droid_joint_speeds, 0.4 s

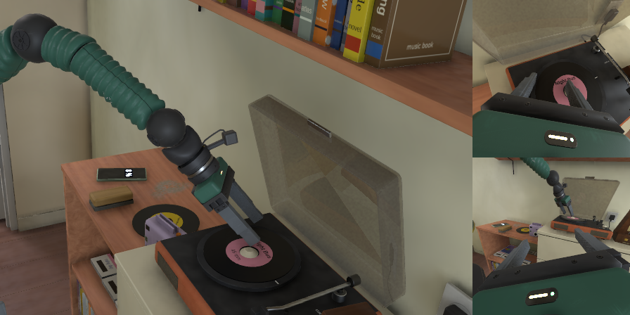R joints 81 43 8 135 58 82 -15, 324 -282 1019, 69 72 -7, 70 -64 33, 110. L joints -15 49 10 69 138 -24 45, 751 -23 1018, 69 -9 -72, -12 -99 0, 70. Torso joints 642. Base. Camera 657 -939 1626, 5 89 -45, 100 -1 9

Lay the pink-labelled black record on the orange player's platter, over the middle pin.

[0.00, 0.00, 0.00, 0.00, 0.00, 0.00, 0.00, 0.00, 0.01, -0.01, 0.02, 0.00, 0.01, -0.01, -0.02, 0.36, 0.000, 0.000, 0.000, 0.000]
